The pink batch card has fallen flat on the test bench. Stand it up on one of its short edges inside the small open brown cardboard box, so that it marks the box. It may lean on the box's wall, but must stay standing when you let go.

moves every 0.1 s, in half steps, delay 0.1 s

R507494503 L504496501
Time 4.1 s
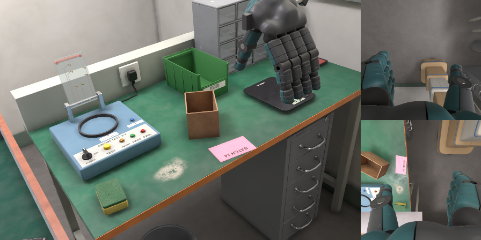C532 R542593437500600500558500418156t500404681i543593684m514593684r486593684l457593684e596506498 L589594237501600500442501582156t500597680i543407683m514407683r486407683l457407683e658556272

R497496507500506502500t500506500i500494500m500494500r500494500l500494500
R482498513499516504500t500511500i500489500m500489500r500489500l500489500 L504498499
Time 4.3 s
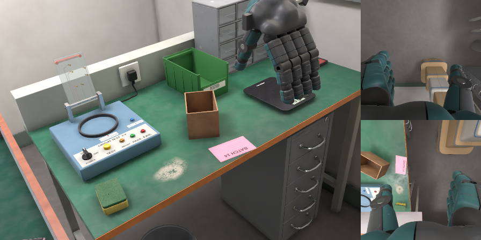C532 R542594437500600500557500418156t500404681i543593684m514593684r486593684l457593684e596507498 L589594237501600500442501582156t500597680i543407683m514407683r486407683l457407683e658556273

R465502521497528507500t500511500i500489500m500489500r500489500l500489500 L504498499
R453506527497538508500t500510499i500489500m500489500r500489500l500489500
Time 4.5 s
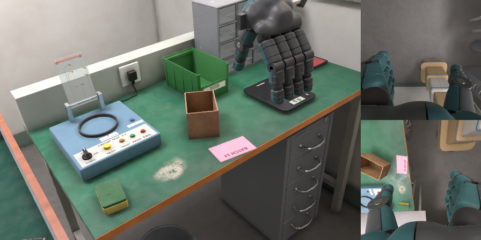C532 R538594438498600499551500414148t500411682i543585684m514585684r486585684l457585684e596509498 L589594237501600500442501582156t500597680i543407683m514407683r486407683l457407683e658556273

R448512532497546508500t500509499i500489500m500489500r500489500l500489500
R444516534497552508500t500510499i500489499m500489499r500489499l500489499
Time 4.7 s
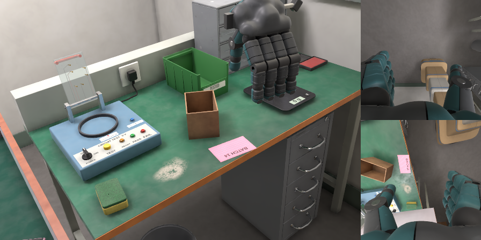C532 R532595441495600499536501407137t500417681i543579684m514579684r486579684l457579684e596513498 L589594237501600500442501582156t500597680i543407683m514407683r486407683l457407683e658556273

R449522536497552507500t500510499i500490499m500490499r500490499l500490499
R453526535497554507500t500510500i500489500m500489500r500489500l500489500
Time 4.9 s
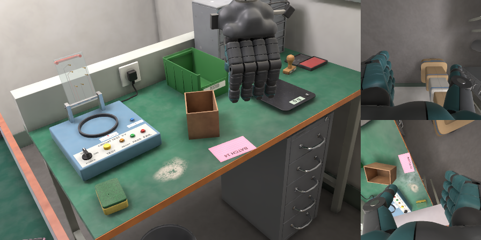C532 R525598445492600498516500401124t500422681i543572684m514572684r486572684l457572684e596519498 L589594237501600500442501582156t500597680i543407683m514407683r486407683l457407683e658556273

R459532534497554505500t500511500i500488500m500488500r500488500l500488500
R462538534498554502500t500511500i500488500m500488500r500488500l500488500
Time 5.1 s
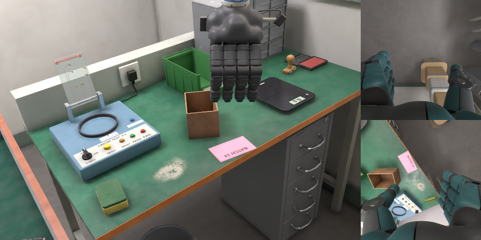C532 R520602449491600498495498400113t500427681i543566684m514566684r486566684l457566684e596526497 L589594237501600500442501582156t500597680i543407683m514407683r486407683l457407683e658556273

R468544533498554502500t500511500i500488500m500488500r500488500l500488500
R474550530498552500500t500511500i500488500m500488500r500488500l500488500
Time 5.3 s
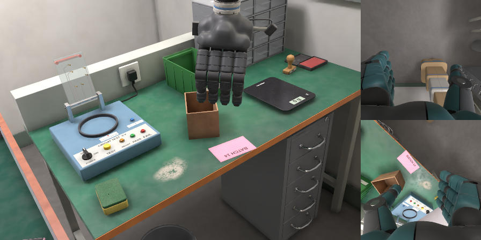C532 R515607453491600499475497403099t500433681i543558683m514558683r486558683l457558683e595533495 L589594237501600500442501582156t500597680i543407683m514407683r486407683l457407683e659556272

R482556527498552498500t500511500i500488500m500488500r500488500l500488500
R487564524499554496500t500511500i500488500m500488500r500488500l500488500
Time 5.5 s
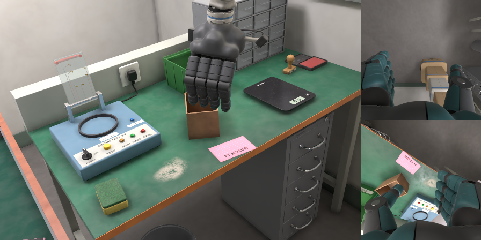C532 R512613456492600499455496411087t500439681i543551684m514551684r486551684l457551684e594539492 L589594237501600500442501582156t500597680i543407683m514407683r486407683l457407683e659556272

R495572519501554494500t500511500i500488500m500488500r500488500l500488500
R502582512501552492500t500511500i500488500m500488500r500488500l500488500
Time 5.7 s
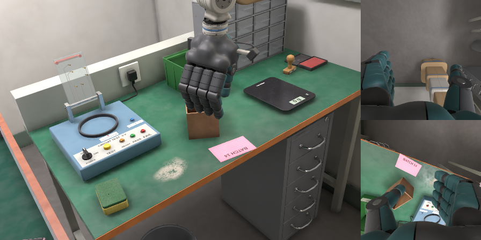C532 R511621459495600500438497422074t500444681i543544684m514544684r486544684l457544684e594546488 L589594237501600500442501582156t500597680i543407683m514407683r486407683l457407683e659556272

R511588506503548492500t500512500i500488500m500488500r500488500l500488500
R516592500505544491500t500512500i500495500m500495500r500495500l500495500
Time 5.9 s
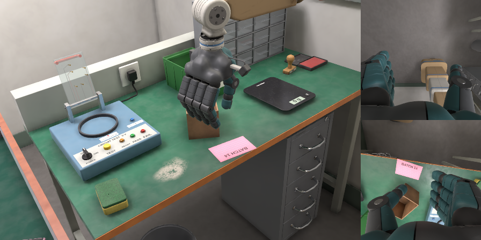C532 R511631460499600501423500436062t500450681i543537684m514537684r486537684l457537684e592553483 L589594237501600500442501582156t500597680i543407683m514407683r486407683l457407683e659556272

R519588495505536491500t500512500i500495500m500495500r500495500l500495500
R521578493503524493500t500512500i500497500m500497500r500497500l500497500
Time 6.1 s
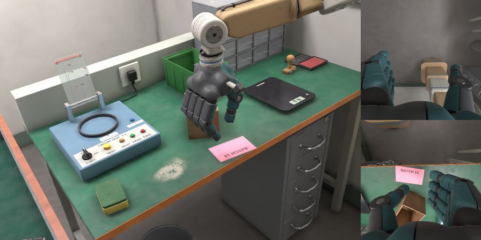C532 R512642460504600502414504449051t500456681i543533684m514533684r486533684l457533684e592560477 L589594237501600500442501582156t500597680i543407683m514407683r486407683l457407683e659556272

R519562493504514497500t500503499
R514542496504506499500t500512497i500493499m500493499r500493499l500493499
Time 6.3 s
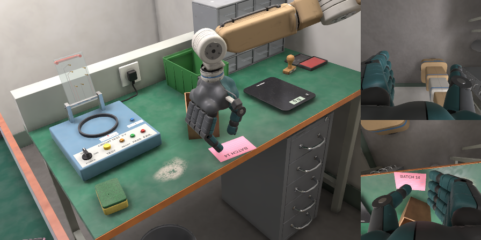C532 R514650459507600503410507456043t500462681i543531684m514531684r486531684l457531684e591564472 L589594237501600500442501582156t500597680i543407683m514407683r486407683l457407683e659556272

R508522497t500505500i500499500m500499500r500499500l500499500
R506506499t500509498i500497499m500497499r500497499l500497499
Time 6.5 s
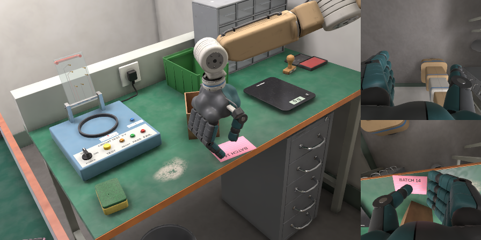C532 R515655459508600504410508458037t500465680i543528683m514528683r486528683l457528683e591567469 L589594237501600500442501582156t500597680i543407683m514407683r486407683l457407683e659556272

Rt500514497i500495499m500495499r500495499l500495499
Rt500500501i500502500m500502500r500502500l500502500
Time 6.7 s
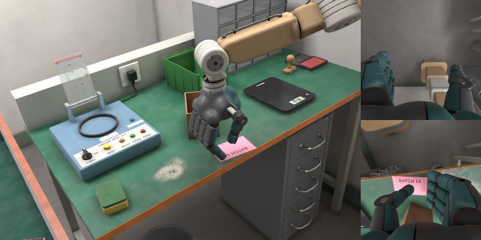C532 R515655459507600504410508457033t500469679i543527683m514527683r486527683l457527683e591568468 L589594237501600500442501582156t500597680i543407683m514407683r486407683l457407683e659556272

hold
Rt500494502
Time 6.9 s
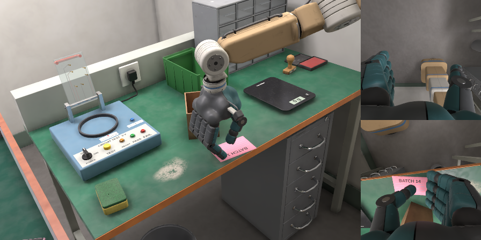C532 R515655459507600504410508457028t500472679i543526683m514526683r486526683l457526683e591568468 L589594237501600500442501582156t500597680i543407683m514407683r486407683l457407683e659556272

hold
R504492499
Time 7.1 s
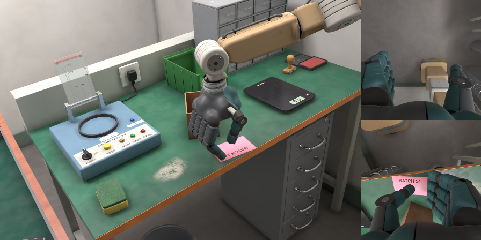C532 R515655459507600504410508457034t500469680i543529683m514529683r486529683l457529683e591568468 L589594237501600500442501582156t500597680i543407683m514407683r486407683l457407683e659556272

R506490499
hold
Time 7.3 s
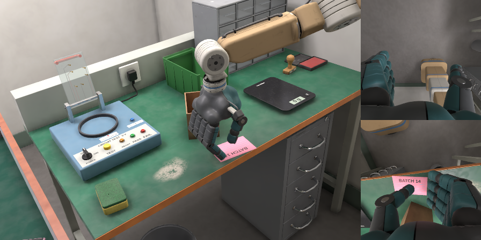C532 R515655459507600504410508457035t500468680i543529683m514529683r486529683l457529683e591567468 L589594237501600500442501582156t500597680i543407683m514407683r486407683l457407683e659556272

hold
hold
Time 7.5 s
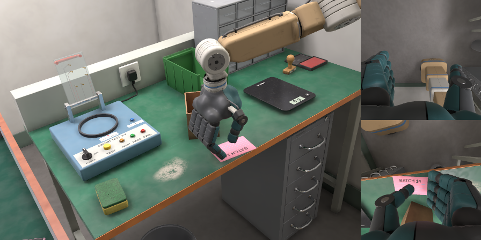C532 R516655459507600504410508457035t500468680i543529683m514529683r486529683l457529683e592567469 L589594237501600500442501582156t500597680i543407683m514407683r486407683l457407683e659556272

hold
R504502499
R506510499
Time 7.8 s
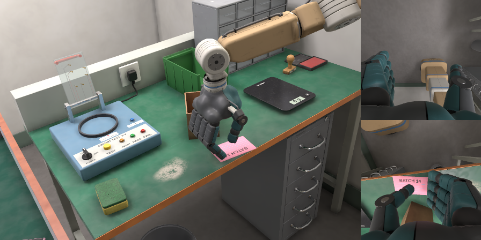C532 R516655459507600504410508457035t500468680i543529683m514529683r486529683l457529683e592567469 L589594237501600500442501582156t500597680i543407683m514407683r486407683l457407683e659556273

R508520497498500500500
R508526497
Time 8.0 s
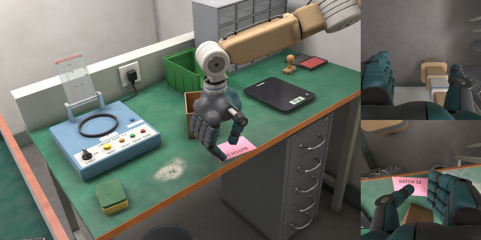C532 R516657459507600504410508457035t500468680i543529683m514529683r486529683l457529683e592568468 L589594237501600500442501582156t500597680i543407683m514407683r486407683l457407683e659556273

R508526499
R508522497500500500500
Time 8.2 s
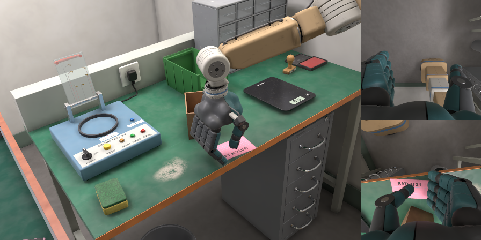C532 R517661459507600503410508457035t500468680i543529683m514529683r486529683l457529683e592569466 L589594237501600500442501582156t500597680i543407683m514407683r486407683l457407683e659556272

R512514500
R517500508
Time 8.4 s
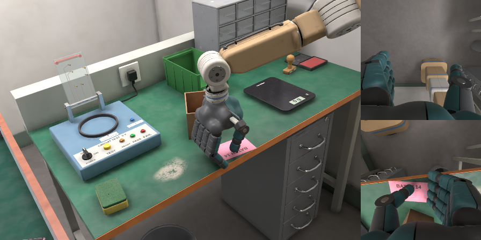C532 R517663458508600503410508457035t500468680i543529683m514529683r486529683l457529683e591570465 L589594237501600500442501582156t500597680i543407683m514407683r486407683l457407683e659556272

R526494514500504502500
R534496523500512500500
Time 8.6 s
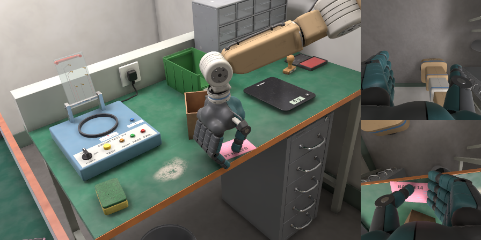C532 R519663459507600503410508458036t500468680i543529683m514529683r486529683l457529683e593571466 L589594237501600500443501582156t500597680i543407683m514407683r486407683l457407683e659556272

R541498528500518500500
R546500528500520500500
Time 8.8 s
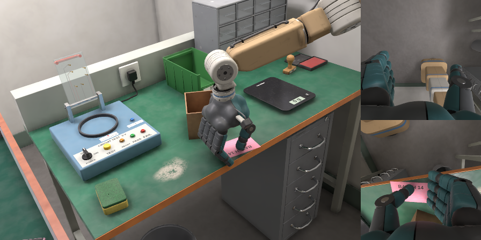C532 R523664462508600503408508463036t500468680i543529683m514529683r486529683l457529683e596571470 L589594237501600500442501582156t500597680i543407683m514407683r486407683l457407683e659556273

R550502527500522500500
R550502527500522500500
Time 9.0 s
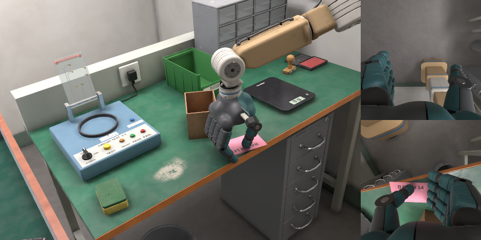C532 R527664465507600502405507470036t500468680i543529683m514529683r486529683l457529683e600570475 L589594237501600500442501582156t500597680i543407683m514407683r486407683l457407683e659556272

R552500527498520498500
R552498525498520498500
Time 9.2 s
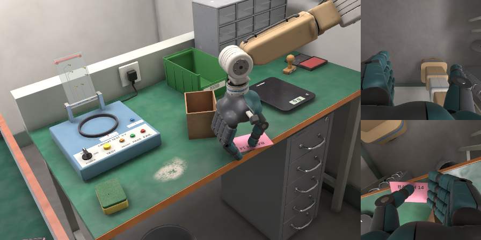C532 R532664467506600502403507478036t500468680i543530683m514530683r486530683l457530683e605569480 L589594236501600500442500582156t500597680i543407683m514407683r486407683l457407683e659556272

R543498520500518498500l500499501
R534498513500514498500
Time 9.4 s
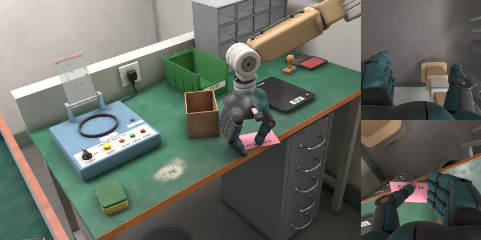C532 R537664470507600501401507485036t500468680i543530683m514530683r486530683l457530683e609568485 L589594237501600500443501582156t500597680i543407683m514407683r486407683l457407683e658556273

R521498507
hold
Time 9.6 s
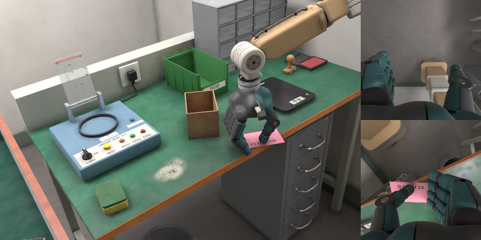C532 R540664471507600501401507489036t500468680i543530683m514530683r486530683l457530683e612567487 L589594237501600500443501582156t500597680i543407683m514407683r486407683l457407683e658556273

hold
R502494500500500500500r500499501
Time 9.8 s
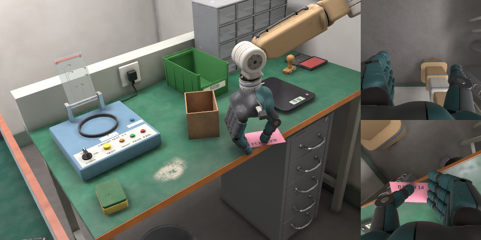C532 R541664471507600501401507489036t500468680i543530683m514530683r486530683l457530683e612566488 L589594237501600500442501582156t500597680i543407683m514407683r486407683l457407683e658556273

R498488498500502502500
R494480499501502506500r500499500
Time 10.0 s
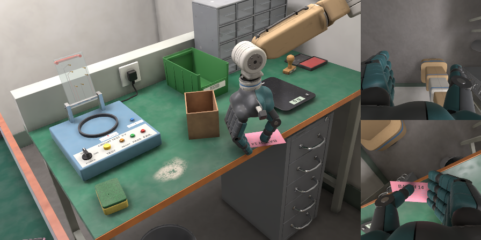C532 R540664471506600501401506489036t500468680i543530684m514530684r486530684l457530684e612566488 L589594237501600500443501582156t500597680i543407683m514407683r486407683l457407683e658556273

R498474500500504512500
R507470503501506520500
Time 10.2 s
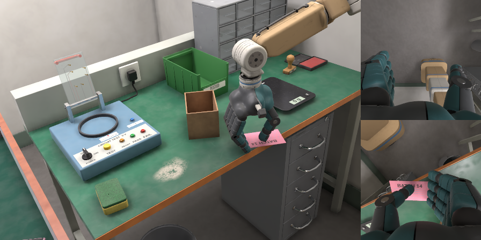C532 R539662471503600501401503490036t500468680i543529684m514529684r486529684l457529684e613565489 L589594237501600500442501582156t500597680i543407683m514407683r486407683l457407683e658556273

R519468505502506528500
R529466508503508534500
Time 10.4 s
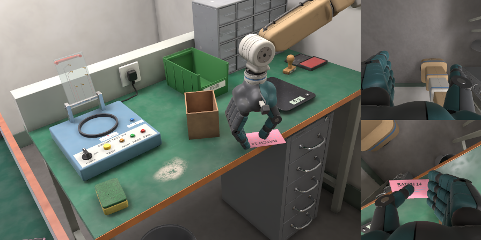C532 R540659472495600502400495493036t500468680i543529684m514529684r486529684l457529684e616562494 L589594237501600500442501582156t500597680i543407683m514407683r486407683l457407683e658556272

R542468508502510538500
R548474507500508540500
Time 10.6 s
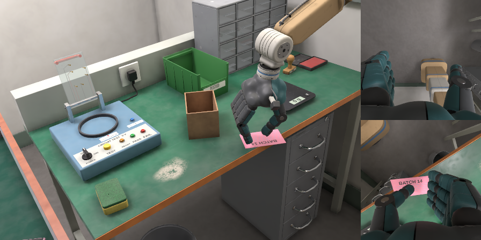C532 R543655473481598504402481496036t500468680i543529684m514529684r486529684l457529684e623556500 L589594237501600500442501582156t500597680i543407683m514407683r486407683l457407683e658556272

R550482507500508538500
R550490507499508535500
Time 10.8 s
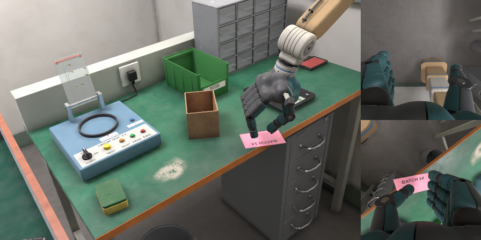C532 R548653473467594505406467499036t500468680i543529684m514529684r486529684l457529684e631549506 L589594237501600500442500582156t500597680i543407683m514407683r486407683l457407683e658556272

R550498507499506533500
R548502507499506533500
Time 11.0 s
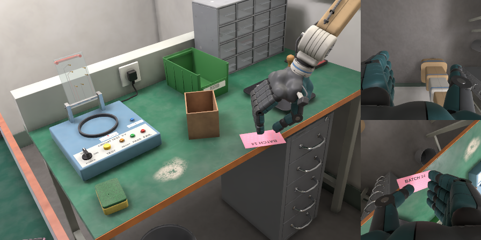C532 R553652474455589505411455502036t500468680i543529684m514529684r486529684l457529684e639547509 L589594237501600500442500582156t500597680i543407683m514407683r486407683l457407683e658555272

R546510507498506531500
R546518509500506528500
